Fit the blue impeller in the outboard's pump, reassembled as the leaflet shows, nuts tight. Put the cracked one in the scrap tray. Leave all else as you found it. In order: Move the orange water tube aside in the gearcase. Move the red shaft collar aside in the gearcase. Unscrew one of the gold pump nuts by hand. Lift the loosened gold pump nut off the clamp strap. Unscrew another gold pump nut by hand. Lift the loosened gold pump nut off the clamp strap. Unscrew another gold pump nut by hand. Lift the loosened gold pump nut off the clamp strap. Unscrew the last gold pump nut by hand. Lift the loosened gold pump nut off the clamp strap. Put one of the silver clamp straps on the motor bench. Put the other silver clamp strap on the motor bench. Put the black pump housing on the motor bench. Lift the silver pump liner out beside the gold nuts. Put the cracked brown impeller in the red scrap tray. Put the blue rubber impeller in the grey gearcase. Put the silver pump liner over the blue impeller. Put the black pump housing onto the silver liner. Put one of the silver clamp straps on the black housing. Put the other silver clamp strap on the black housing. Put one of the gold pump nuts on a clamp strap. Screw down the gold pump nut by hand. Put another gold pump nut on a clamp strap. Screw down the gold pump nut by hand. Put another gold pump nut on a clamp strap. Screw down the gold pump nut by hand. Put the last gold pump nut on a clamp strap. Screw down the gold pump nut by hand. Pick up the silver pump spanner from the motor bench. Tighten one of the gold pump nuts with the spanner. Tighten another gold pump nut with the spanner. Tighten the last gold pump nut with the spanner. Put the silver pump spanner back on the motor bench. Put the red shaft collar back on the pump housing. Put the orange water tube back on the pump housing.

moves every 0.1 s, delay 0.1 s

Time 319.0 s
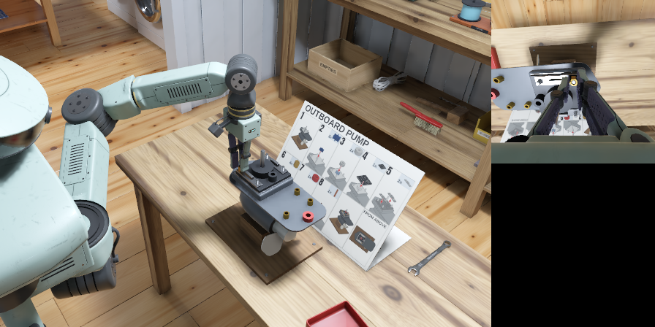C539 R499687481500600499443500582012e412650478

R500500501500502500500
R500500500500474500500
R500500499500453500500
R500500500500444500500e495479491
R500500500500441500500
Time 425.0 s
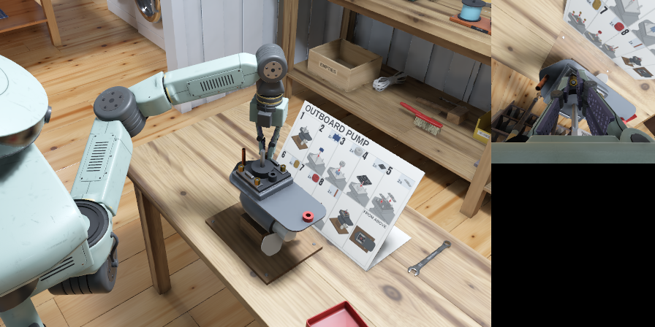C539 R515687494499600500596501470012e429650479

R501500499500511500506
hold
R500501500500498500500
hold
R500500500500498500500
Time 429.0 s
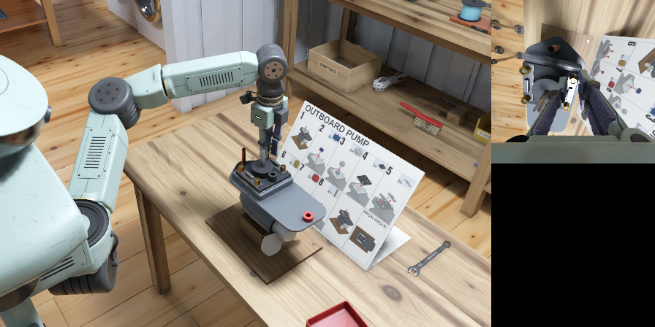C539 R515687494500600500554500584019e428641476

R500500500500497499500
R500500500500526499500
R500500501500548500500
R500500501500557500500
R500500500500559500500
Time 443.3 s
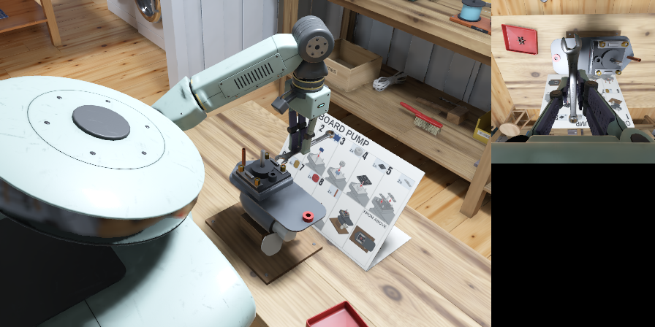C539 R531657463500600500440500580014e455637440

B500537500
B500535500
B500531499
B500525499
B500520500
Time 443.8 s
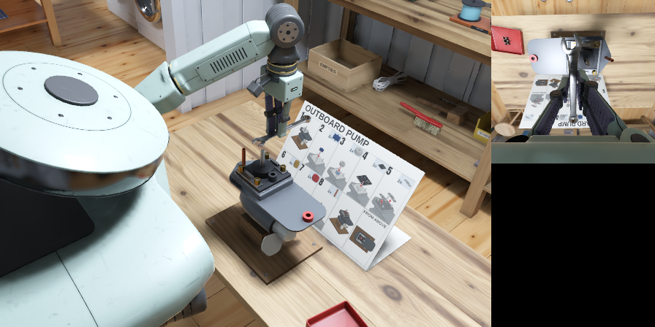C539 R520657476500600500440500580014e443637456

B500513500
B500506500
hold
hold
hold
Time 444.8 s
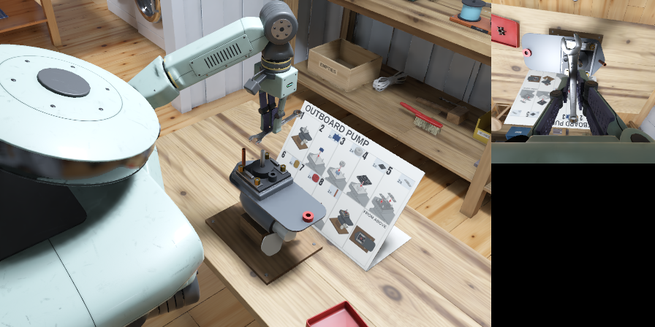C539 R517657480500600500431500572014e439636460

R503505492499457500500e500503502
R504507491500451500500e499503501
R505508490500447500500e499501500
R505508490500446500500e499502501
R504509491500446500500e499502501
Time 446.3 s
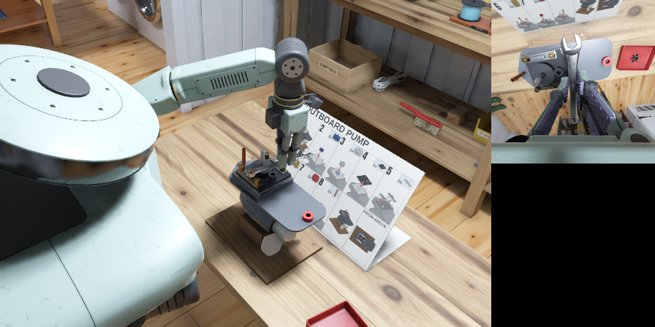C539 R524671466500600500558500418014e438637460

R503510493500446500500e499501501
R503510493500446500500e500499500
R503511493500445500500e500501501
R503511494500444500500e501505503
R503511495499446500500e500502501
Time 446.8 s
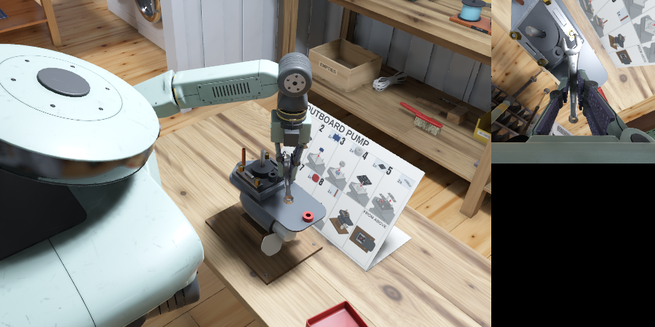C539 R525677462500600500600500508014e438637460

R502511495499448500500e500504502
R501511496500451500500e499500499
R501513497500461500500e497495496
R500514499500471500500e498501500
R500514500500485500500e500515508
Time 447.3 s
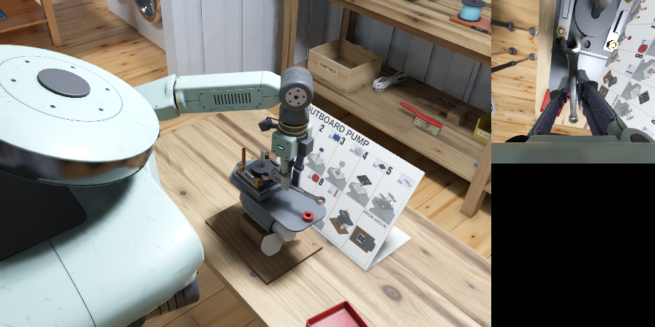C539 R526684460500600500559500581014e437637460

R500514500e501516508
R500508500
R500502500
hold
R500500500
hold
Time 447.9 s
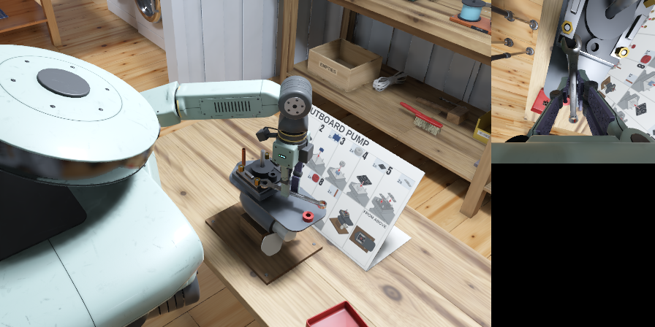C539 R526688460500600500552500585014e437642462

R500500500500499500500
hold
hold
hold
R498499501
R495499502
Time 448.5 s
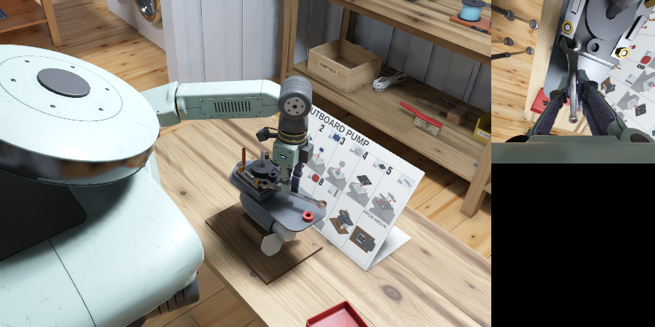C539 R526688460500600500551500586014e437642462

R493500502
R494500501
hold
R500499499500500500500
hold
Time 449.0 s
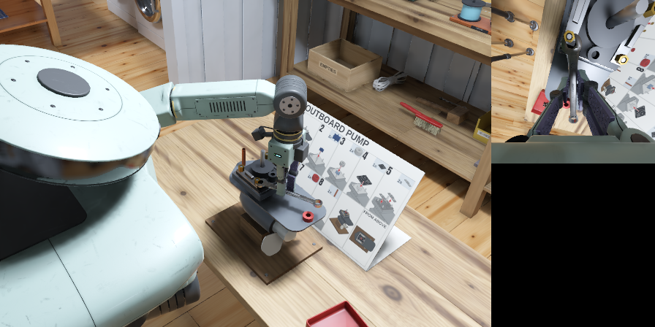C539 R524688461500600500552500586014e435642461

R500500500
R497500501
R494500501500501500500
R494500498500507500500
R494499494500514500500
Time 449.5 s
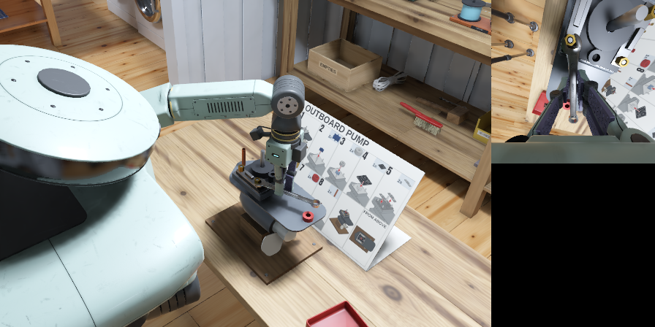C539 R522688461500600500554500584014e434642461

R492500491500522500500
R489500488500529501500
R486500488500533501500e493519505
R484500490499534501500e489511500
R483500492499534501500e486503495
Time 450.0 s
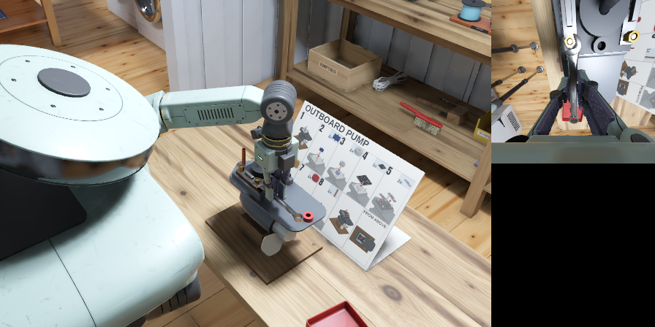C539 R517688456501600501586499551014e430649462

R481500493500534501500e483499491
R480500495500535501500e483501491
R480500498500535502500e482500491
R479500501500535502500e482499490
R478500503500535502500e481496487
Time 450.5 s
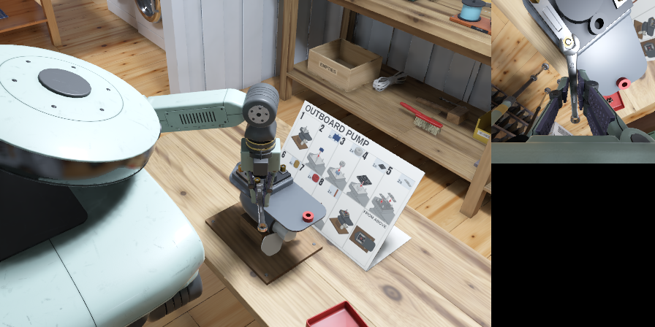C539 R509688453502600500600498492015e421649458

R478500505500535502500e483501489
R478500508500535502500e484501489
R479500511501535502500e485497488
R480500513502535503500e487498490
R481500516502535503500e490500492
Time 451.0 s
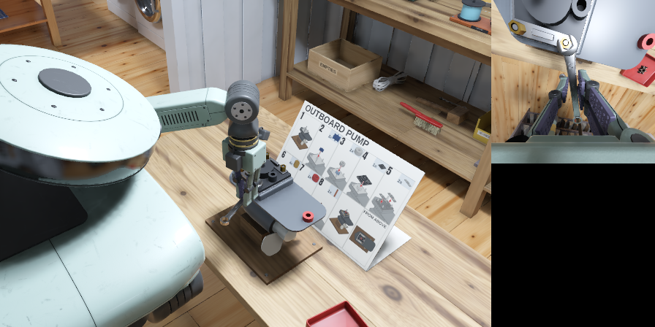C539 R500688455502600499576497435017e412650452

R482500519502534502500e490499491
R484500522502535502500e491494490
R486500524503535502500e495498495
R489500526503534502500e497497497
R492500527503533501500e500500500
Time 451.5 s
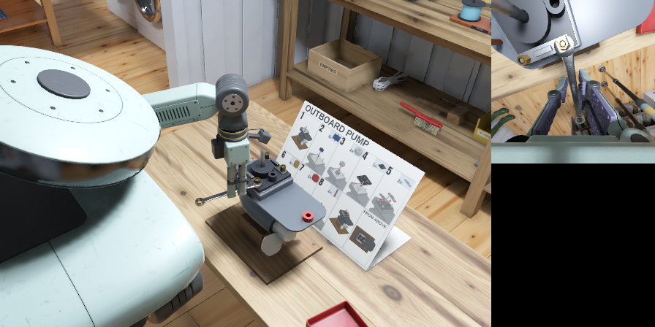C539 R495688461502600497530497405019e407649448

R494500526504528501500e501504503
R496500523505521501500e501500501
R497500519505512500500e501497499
hold
hold
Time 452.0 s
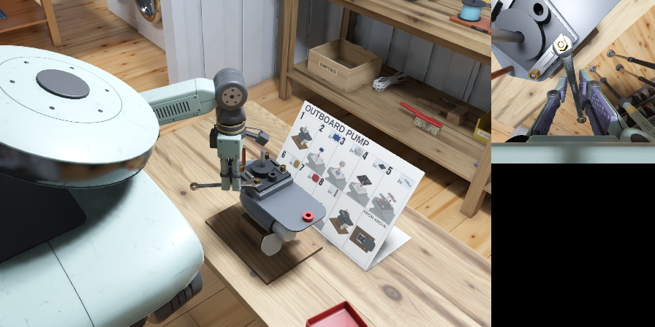C539 R493688466500600496490496401020e408650448

hold
R499500510504494501500
R499500505504485501500
R500500500504482500500
R499500496503483500500
R494499493502490500500
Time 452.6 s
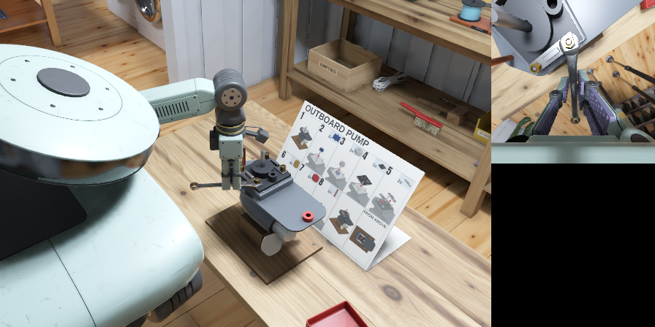C539 R493688466500600498509498400014e407647446

R489499494
R491500497501499500500
hold
hold
hold
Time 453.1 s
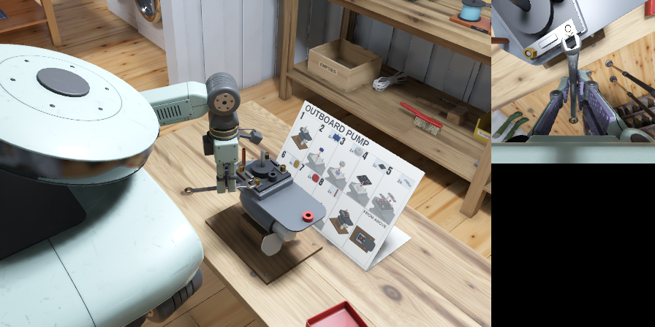C539 R489688464500600500518500402013e403646442

R500490500
R500480501500501500500
R498475506500506500500
R494476513500511501500
R488482525500516500500
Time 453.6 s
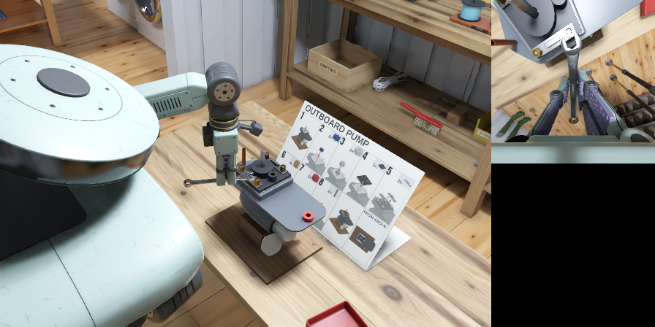C539 R489683464500600500516500401013e405644442

R483490536500520500500e499504501
R481501540500521500500e498502499
R482511537501520501500e496501497
R488520525501515500500e495500495
R494525513501510500500e495505497
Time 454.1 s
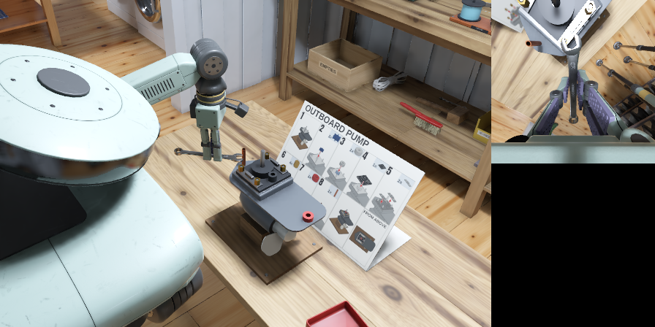C539 R481678482500600499479499402013e404646443

R498522505501505500500
R499516501
R499509500
hold
hold
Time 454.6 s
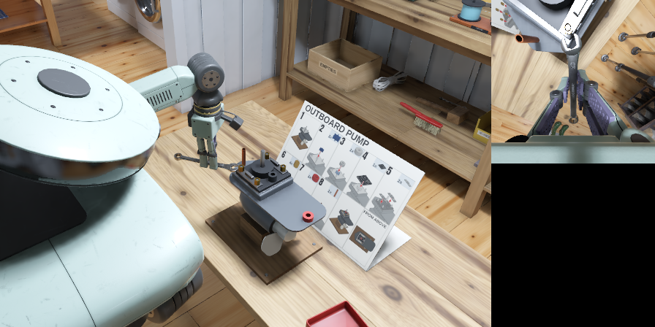C539 R479688486500600500470500405013e402649443

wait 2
R501500500500501500500
R503500500500502500500
R506500500
R508500500
hold
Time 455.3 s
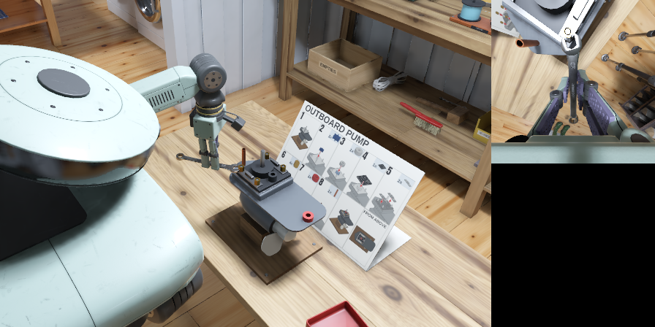C539 R480688485500600500468500405013e403649444

R502500500
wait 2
R503500500
R506500500500501500500
R506499503500507500500
R504499507500514500500
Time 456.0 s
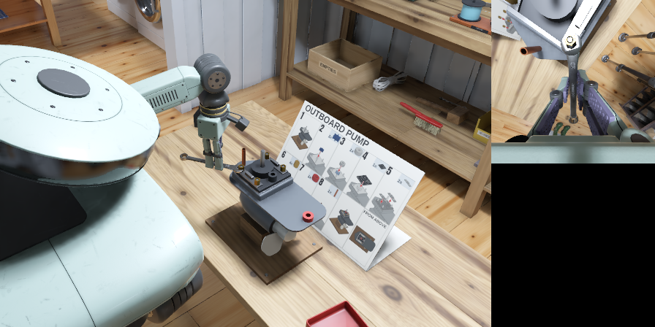C539 R483688485500600500468500405013e405649445

R506500511500522500500
R508500514501530500500e510500509
R511499515501533499500e511494507
R512499513501532499500e512498509
R512499510502527499500
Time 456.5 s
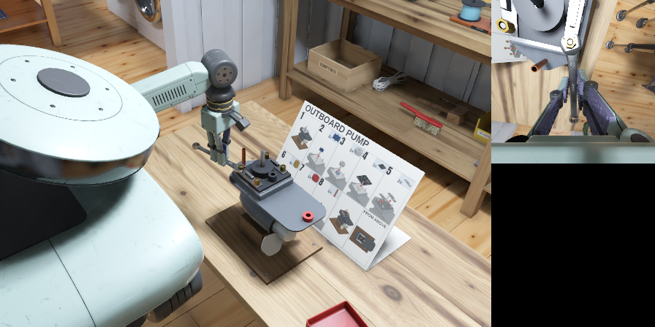C539 R486688491499600499432499427014e410649450

R509499507502519499500
R506499504501511499500
hold
hold
hold
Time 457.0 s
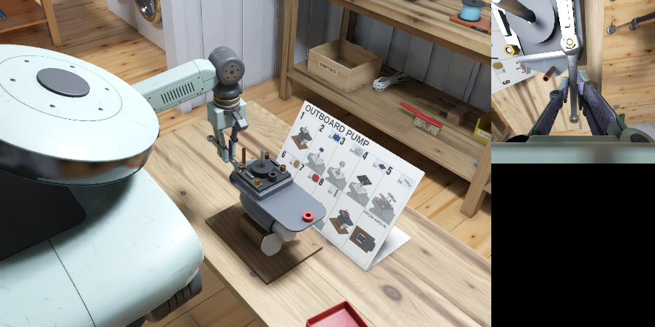C539 R489688494499600499414499449014e413650453

R499499500501497499500
R496499499501493499500
R492499503500493499500
R490500507
R493500506
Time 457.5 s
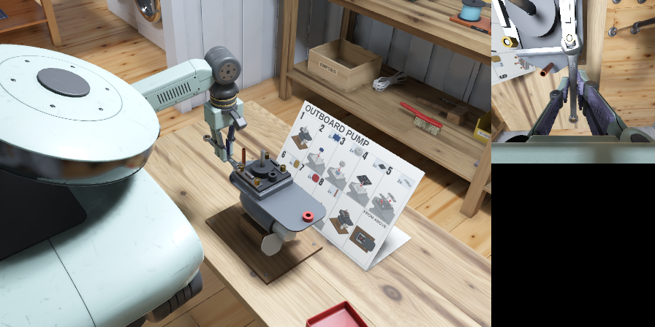C539 R487688495500600500418500443013e411650452

R498500502
hold
hold
R496500496500493500500
R492500492500484500500
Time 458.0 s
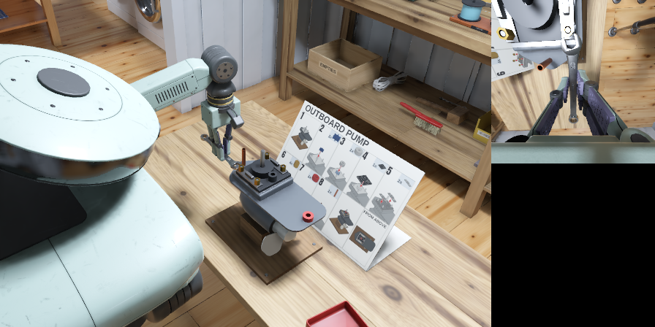C539 R486688496500600500419500442013e411651451

R488499486500473500500
R486499481500466500500
R487499476500460500500
R490500472499457500500
R495500475499463500500e490493485
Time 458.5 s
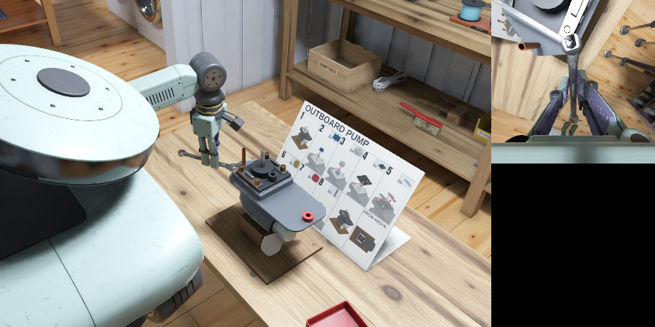C539 R480688486500600501466501406013e403646442

R498500480499470500500e493500492
R500500487499480500500e496499495
R501500492499488500500e498497496
R501500496500494500500
hold
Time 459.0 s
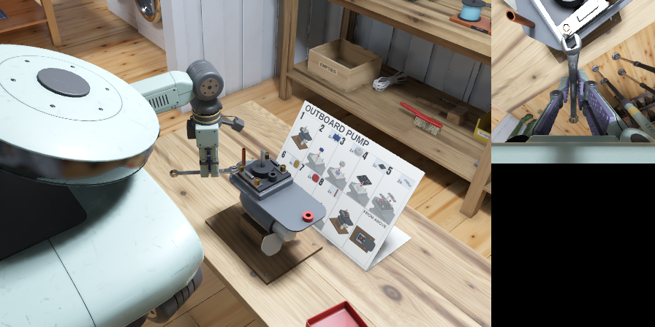C539 R479688478500600500507500400013e400643437

hold
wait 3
R502499501
R505499502
R507500503
R505500503
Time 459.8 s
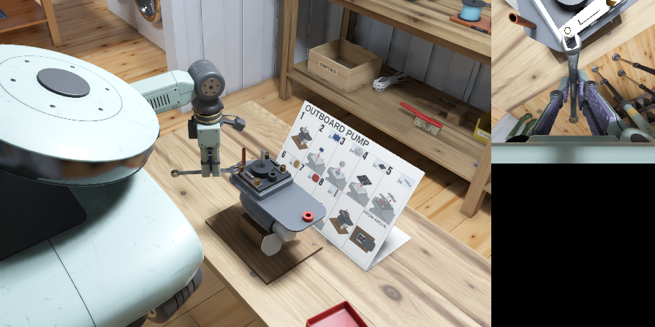C539 R480688478500600500509500400013e401643438

R502500501
hold
hold
R503500501
R505500502500501500500
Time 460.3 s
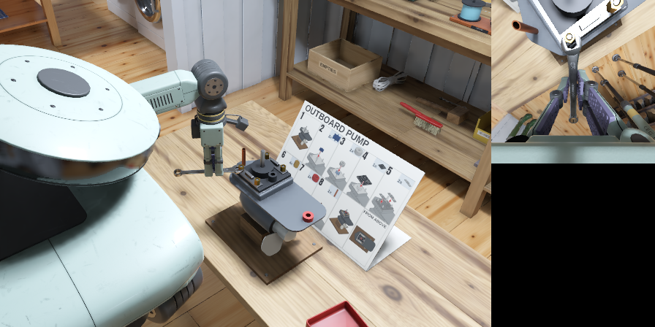C539 R481688478500600500509500400013e402643439

R504500505500506500500
R501499508500513500500
R501499512500521500500
R502499517501529500500
R504499518501532500500
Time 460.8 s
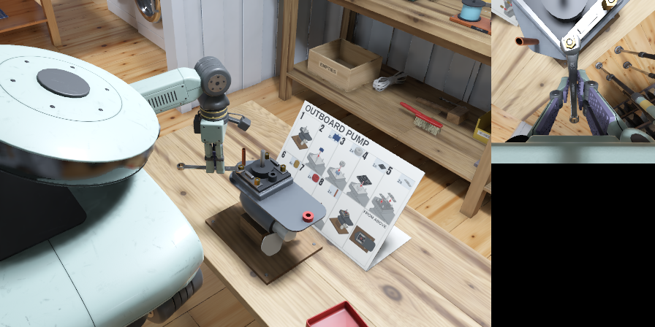C539 R483688482500600499486499401014e404645442

R506499518502533499500
R508499519502533499500
R510499518502532499500e511499509
R513499517502533499500e511493506
R514499516502533498500e512499509
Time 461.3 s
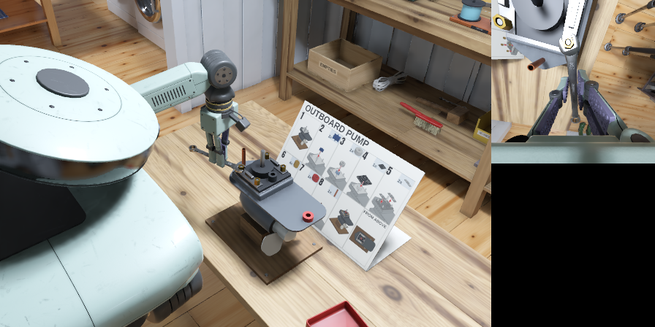C539 R485688490499600498435498424015e409650449

R514499513502527498500
R512499511502520498500
R510499508502513497500
hold
hold
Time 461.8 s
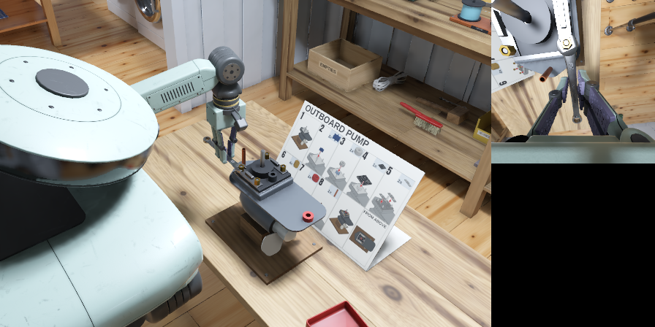C539 R488688493498600498414497449016e413650453

R504499503503497498500
R501499501503492498500
R498499500502490498500
R495499499501491499500
R492499503500495499500
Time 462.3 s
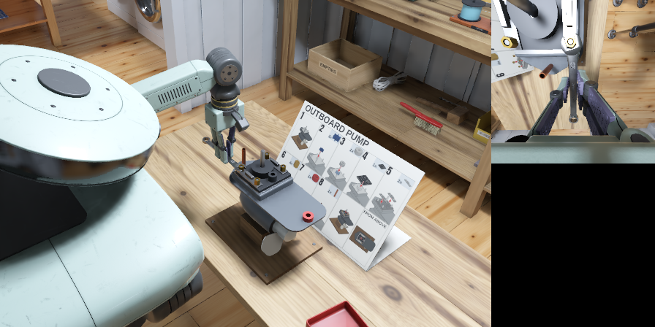C539 R488689493500600500421500438014e411649451

R491499506
R493500505
hold
hold
hold
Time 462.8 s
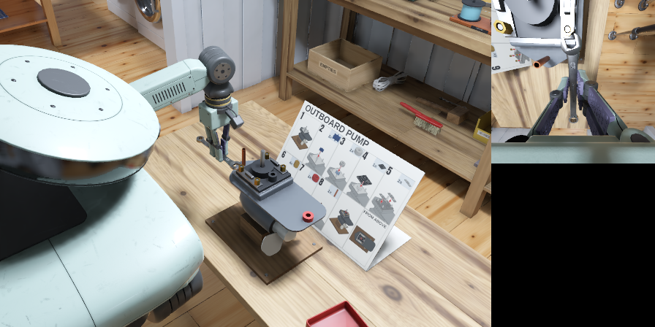C539 R485688495500600500423500436013e409650450

R497499496500492500500
R493499491500483500500
R489499485500474500500
R488500480500466500500
R490500475500460500500
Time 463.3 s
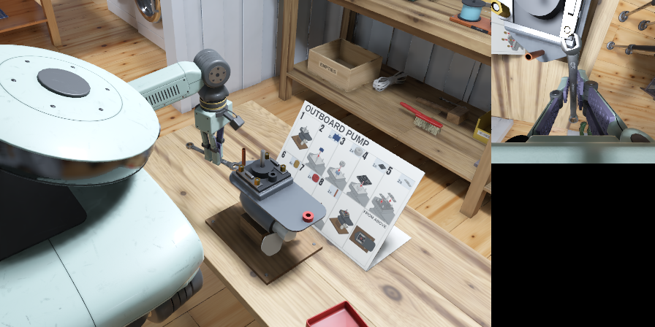C539 R481688490500600500445500416013e406648446

R493500472499457500500e487487479
R497499474499462500500e490496487
R500499480499470500500e494497491
R501500487499480500500e497495494
R501500492500488500500e498501499
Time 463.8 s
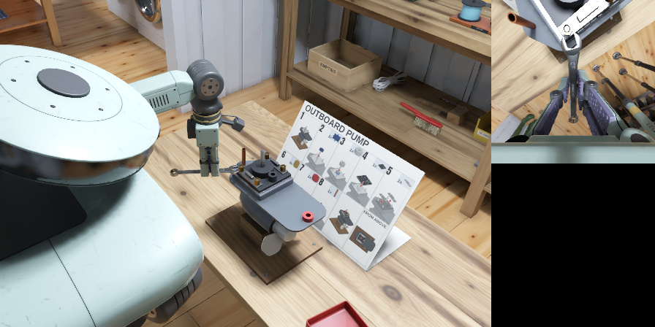C539 R479688477500600500509500400013e400643437

R501500496500494500500e499505502
R500500499
hold
hold
hold
R501500501
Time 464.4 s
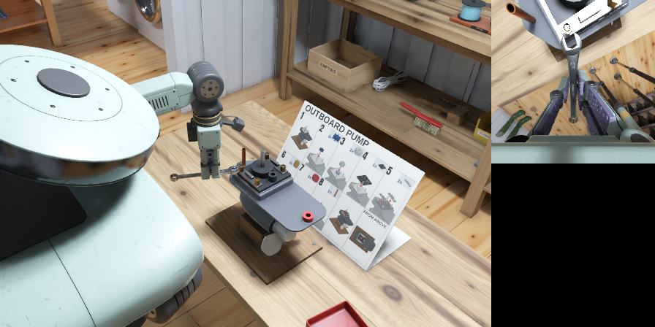C539 R479688476500600500517500401013e399644437

R502500501
R504500502
R506500503
R505500503
hold
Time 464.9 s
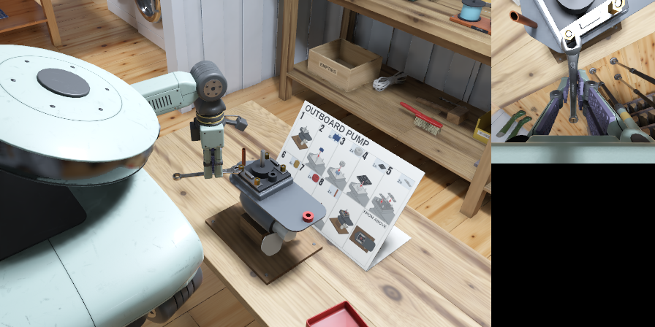C539 R481688477500600500517500401013e401643438

hold
hold
R503499502
R505499503500501500500
R504500506500506500500
R500500508500513500500
